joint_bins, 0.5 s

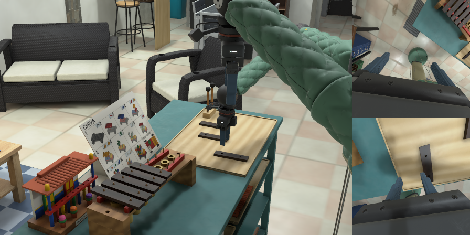R joints 91 79 -114 125 76 -71 68, 557 -440 123, 0 0 -100, -34 -94 0, 48. L joints 119 62 -85 117 -63 110 -120, 589 317 636, 0 0 -100, 0 -100 0, 110. Torso joints 788. Base. Camera 644 1303 1003, 6 -91 -41, -100 -7 0

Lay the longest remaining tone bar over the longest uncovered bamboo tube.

109 141 122 119 113 148 107 112 128 128 128 127 128 128 127 255 128 128 128 128
